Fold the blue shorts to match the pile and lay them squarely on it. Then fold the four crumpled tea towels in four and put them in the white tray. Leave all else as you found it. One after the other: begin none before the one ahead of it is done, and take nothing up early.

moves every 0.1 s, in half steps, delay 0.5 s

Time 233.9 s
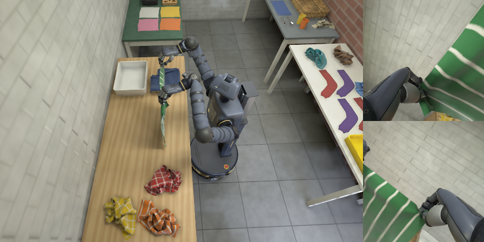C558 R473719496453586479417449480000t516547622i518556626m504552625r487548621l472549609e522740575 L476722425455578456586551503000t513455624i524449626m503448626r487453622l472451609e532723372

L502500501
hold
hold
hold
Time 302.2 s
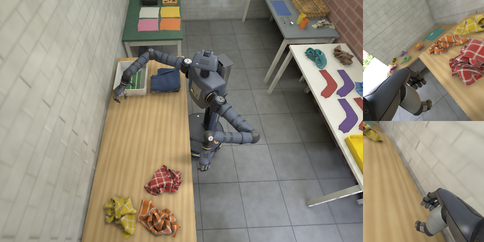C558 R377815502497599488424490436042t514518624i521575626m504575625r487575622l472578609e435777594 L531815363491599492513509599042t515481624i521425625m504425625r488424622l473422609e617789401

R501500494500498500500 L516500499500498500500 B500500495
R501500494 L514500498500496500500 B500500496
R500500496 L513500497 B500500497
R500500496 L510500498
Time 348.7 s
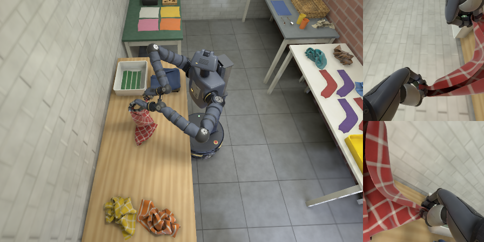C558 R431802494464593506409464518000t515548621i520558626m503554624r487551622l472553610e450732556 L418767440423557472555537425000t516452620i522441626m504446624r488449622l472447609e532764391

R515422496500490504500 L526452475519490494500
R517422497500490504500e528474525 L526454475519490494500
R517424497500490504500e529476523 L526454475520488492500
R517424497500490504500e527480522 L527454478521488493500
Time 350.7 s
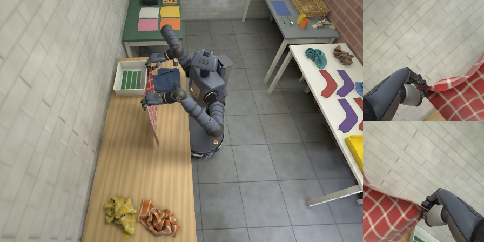C558 R451721491450587493414450488000t515548621i520558626m503554624r487551622l472553610e475711574 L453720417449586501586551495000t516452620i522441626m504447624r488449622l472447609e550747392

hold
hold
hold
hold
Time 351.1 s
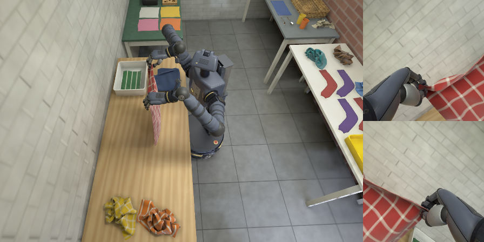C558 R452719491450586493414450488000t515548621i520558626m503554624r487551622l472553610e476710573 L454719416450587502587550496000t516452620i522441626m504447624r488449622l472447609e551746392

hold
hold
hold
hold
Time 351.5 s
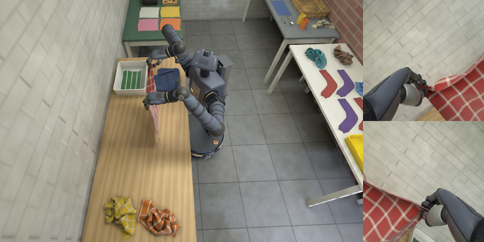C558 R452719491450586493414450488000t515548621i520558626m503554624r487551622l472553610e476710573 L454719417450587502586550496000t516452620i522441626m504447624r488449622l472447609e551746392

hold
hold
hold
hold
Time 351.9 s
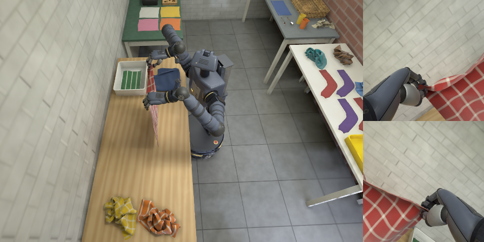C558 R452719491450586493414450488000t515548621i520558626m503554624r487551622l472553610e476710573 L454719417450587502587550496000t516452620i522441626m504447624r488449622l472447609e551746392

hold
hold
hold
hold
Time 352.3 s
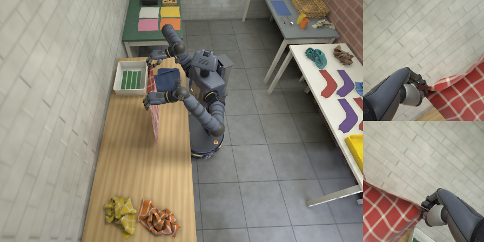C558 R452719491450586493414450488000t515548621i520558626m503554624r487551622l472553610e476710573 L454719417450587502587550496000t516452620i522441626m504447624r488449622l472447609e551746392

hold
hold
hold
hold
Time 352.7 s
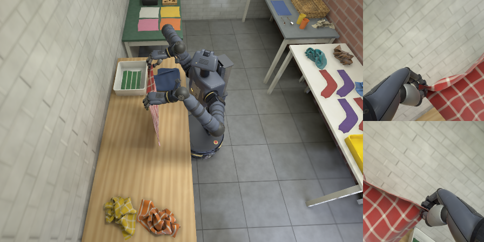C558 R452719491450586493414450488000t515548621i520558626m503554624r487551622l472553610e476710573 L454719417450587502587550496000t516452620i522441626m504447624r488449622l472447609e551746392

hold
hold
hold
hold
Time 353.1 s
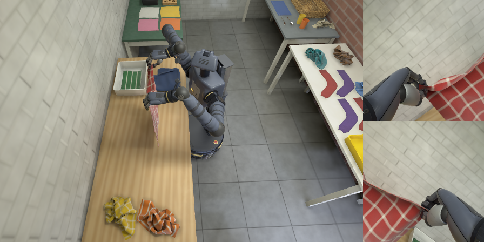C558 R452719491450586493414450488000t515548621i520558626m503554624r487551622l472553610e476710573 L454719417450587502587550496000t516452620i522441626m504447624r488449622l472447609e551746392

hold
hold
hold
hold
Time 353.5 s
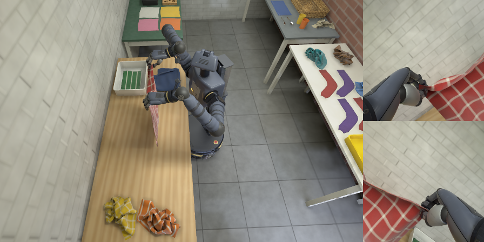C558 R452719491450586493414450488000t515548621i520558626m503554624r487551622l472553610e476710573 L454719417450587502587550496000t516452620i522441626m504447624r488449622l472447609e551746392

hold
hold
hold
hold
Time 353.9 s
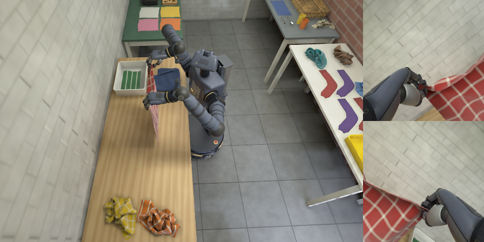C558 R452719491450586493414450488000t515548621i520558626m503554624r487551622l472553610e476710573 L454719417450587502587550496000t516452620i522441626m504447624r488449622l472447609e551746392

hold
hold
hold
hold
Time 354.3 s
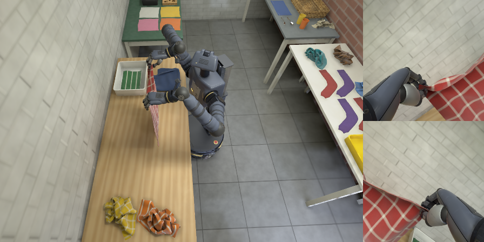C558 R452719491450586493414450488000t515548621i520558626m503554624r487551622l472553610e476710573 L454719417450587502587550496000t516452620i522441626m504447624r488449622l472447609e551746392

hold
R504498500 L505500498
R512498499 L511498496500502500500
R521498499 L517498493
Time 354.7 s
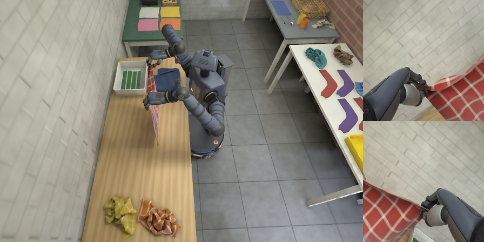C558 R452719491450586493414450488000t515548621i520558626m503554624r487551622l472553610e476710573 L454719417450587502587550496000t516452620i522441626m504447624r488449622l472447609e551746392

R528498498500502500500 L521498490500502500500
R530498499 L522498491e520502496
R528498498500502500500 L523498494500502500500
R527500500500502500500 L523498494500504500500
R527500500500502500500 L522498491
R528498498500502500500 L522498491500502500500
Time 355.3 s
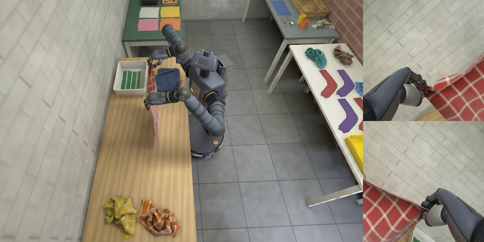C558 R455719491450586493414450488000t515548621i520558626m503554624r487551622l472553610e478709572 L457719415450587502587550495000t516452620i522441626m504447624r488449622l472447609e553747391

R528498498500502500500 L521498493500502500500
R528498498500502500500e521492493 L522500491500502500500
R527498500501502498500e523492494 L521500493500502500500
R522498500501502498500 L519498494500502500500
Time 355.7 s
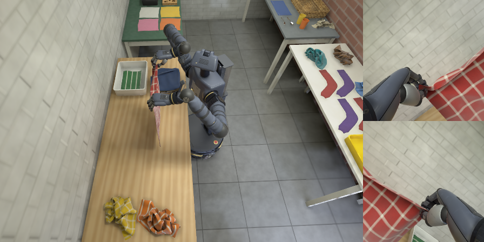C558 R461719491450586494414450490000t515548621i520558626m503554624r487551622l472553610e481708571 L462719414450587504586550493000t516452620i522441626m504447624r488449622l472447609e557749390

R515498501 L512498495
R506500501 L506500496
R502500501
hold
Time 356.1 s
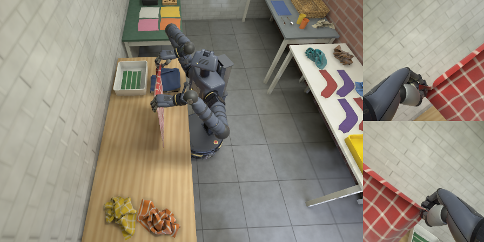C558 R467719490450586495414450491000t515548621i520558626m503554624r487551622l472553610e485706569 L466719412450586504586550492000t516452620i522441626m504447624r488449622l472447609e560750389

hold
L500498500
hold
hold
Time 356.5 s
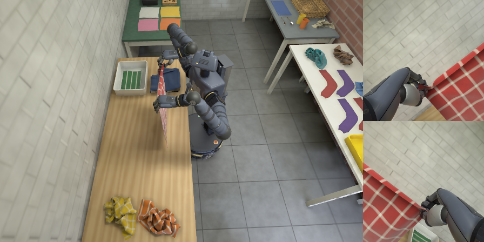C558 R469718490450587495414450491000t515548621i520558626m503554624r487551622l472553610e486706568 L469718411450586505586550492000t516452620i522441626m504447624r488449622l472447609e561751389

hold
hold
L500500500
hold
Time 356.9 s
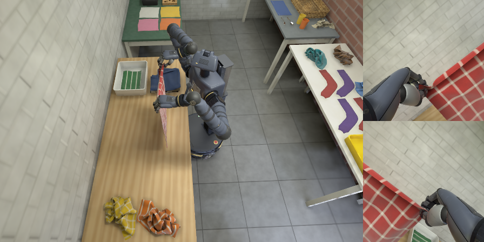C558 R470718490451587495414450491000t515548621i520558626m503554624r487551622l472553610e486706568 L469718411450586505586550492000t516452620i522441626m504447624r488449622l472447609e560751389

hold
hold
hold
hold
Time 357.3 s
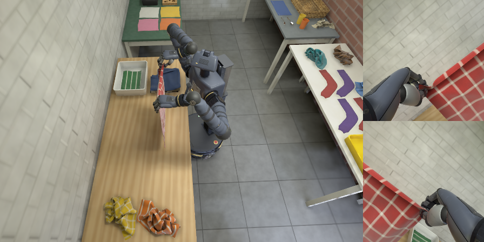C558 R469718490451587495414450491000t515548621i520558626m503554624r487551622l472553610e486706568 L469718411450587505586550492000t516452620i522441626m504447624r488449622l472447609e560751389

hold
hold
hold
hold
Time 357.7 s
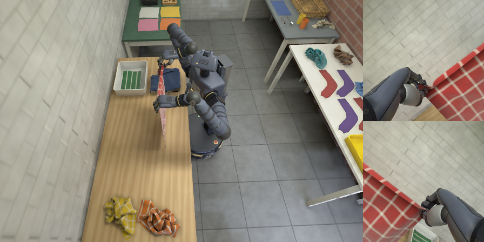C558 R469718490451587495414450491000t515548621i520558626m503554624r487551622l472553610e486706568 L469718411450587505586550492000t516452620i522441626m504447624r488449622l472447609e560751389

hold
hold
hold
hold
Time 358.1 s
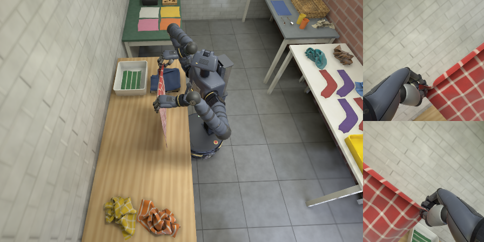C558 R469718490451587495414450491000t515548621i520558626m503554624r487551622l472553610e486706568 L469718411450587505586550492000t516452620i522441626m504447624r488449622l472447609e560751389

hold
hold
hold
hold
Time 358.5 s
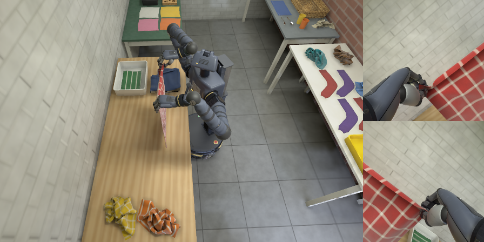C558 R469718490451587495414450491000t515548621i520558626m503554624r487551622l472553610e486706568 L469718411450587505586550492000t516452620i522441626m504447624r488449622l472447609e560751389

R493506501 L491510500
R481514502 L481522502500502500500
R466522501499502502500 L466536501
R455528500 L454542502
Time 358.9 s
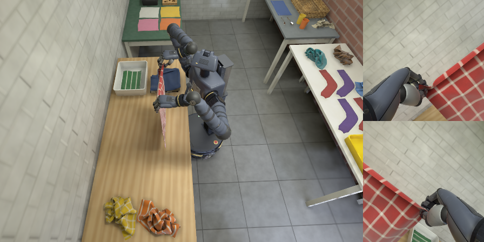C558 R469718490451587495414450491000t515548621i520558626m503554624r487551622l472553610e486706568 L469718411450587505586550492000t516452620i522441626m504447624r488449622l472447609e560751389

R448530501 L447542503501500498500
R445528502 L445534504e479502501
R443524503 L441528502
R438522503 L441522502
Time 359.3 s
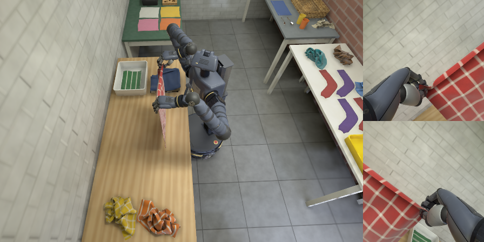C558 R467720490450587495414450491000t515548621i520558626m503554624r487551622l472553610e484707569 L466721411450586505586550491000t516452620i522441626m504447624r488449622l472447609e559753388

R438522503e471516513 L439522501
R438524503e473516513 L437524500
R441528502e472518511 L441526502
R443530503 L443530503
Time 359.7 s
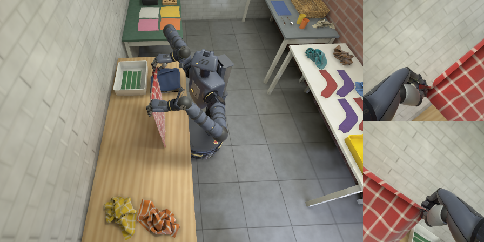C558 R456727490450586496414450492000t515548621i520558626m503554624r487551622l472553610e476710571 L455730412451587505587549491000t516452620i522441626m504447624r488449622l472447609e554753388

R445536502 L445534502
R448540501 L448540501
R450544502 L451544500
R453544501 L453546499
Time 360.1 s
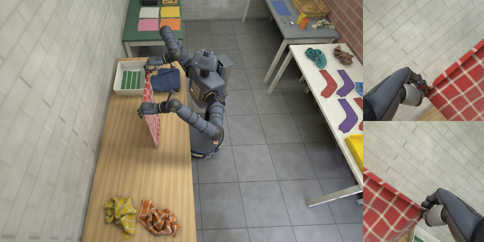C558 R442732490450586496414450492000t515548621i520558626m503554624r487551622l472553610e470714573 L441735412451587505587549491000t516452620i522441626m504447624r488449622l472447609e546753390

R454546502 L454548502e480510504
R454546502 L454548502e478512505
R456546503 L456546503e473516505
R454546502 L454546502e475518505
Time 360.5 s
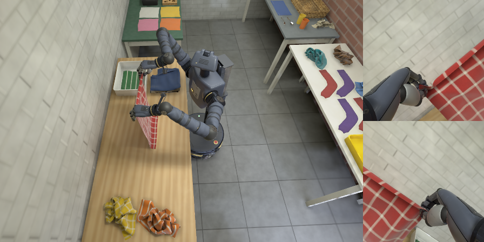C558 R431740490450586496414450492000t515548621i520558626m503554624r487551622l472553610e463719575 L430743412451587505587549491000t516452620i522441626m504447624r488449622l472447609e539756391

R454548502 L455546500
R455548500e480522504 L455548500
R457548501e481520502 L456548503
R457548501e479522501 L457550501
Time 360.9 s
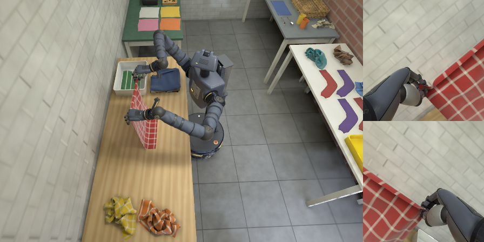C558 R421750491450586495414450492000t515548621i520558626m503554624r487551622l472553610e458724576 L420753412451587505586549491000t516452620i522441626m504446624r488449622l472447609e533759391

R457548501e479524501 L457550501
R456548503 L457550501
R456550503 L457550501
R457550501 L457550501
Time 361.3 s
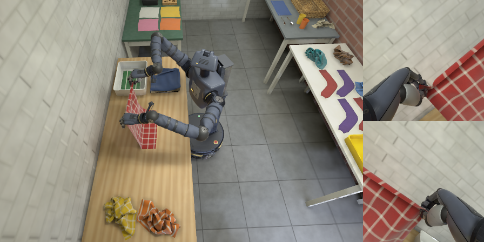C558 R410761491450586496414450492000t515548621i520558626m503554624r487551622l472553610e453729576 L409765413451587505587549491000t516452620i522441626m504446624r488449622l472447609e527763393

R457548501 L457548501
R457548501e484524496 L457548501
R456548503e484522496 L457548501
R456548503e482526496 L457548501
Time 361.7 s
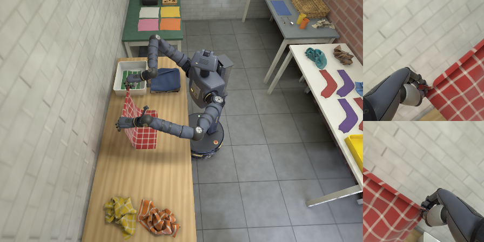C558 R401771491450586496414450492000t515548621i520558626m503554624r487551622l472553610e448734576 L401774413451587505587549491000t516452620i522441626m504446624r488449622l472447609e520767396

R457548501e483528494 L456548503
R457550501e484530492 L456550503
R457550501e484530492 L455548500
R457546501e484528492 L458546499
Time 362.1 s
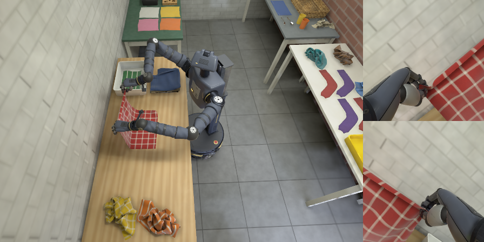C558 R391783491450586496414450492000t515548621i520558626m503554624r487551622l472553610e444740575 L390786413451587506587549491000t516452620i522441626m504446624r488449622l472447609e512773400

R466536501e487522494 L466538501
R477528502 L477528502
R488514501 L488514501
hold
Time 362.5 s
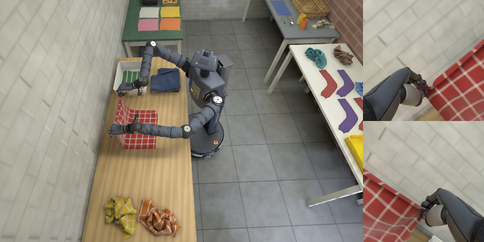C558 R382792491450586496414450492000t515548621i520558626m503554624r487551622l472553610e441746574 L382795413451587506587549491000t516452620i522441626m504446624r488449622l472447609e503779407

hold
hold
hold
hold
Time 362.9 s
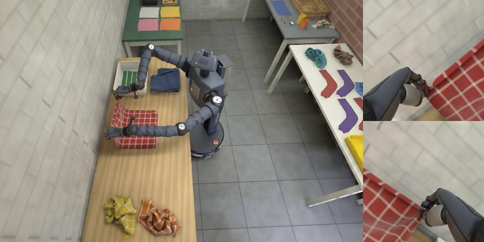C558 R376800491450586496414450492000t515548621i520558626m503554624r487551622l472553610e438750572 L375803413451587506586549491000t516452620i522441626m504446624r488449622l472447609e498782413

hold
hold
hold
hold
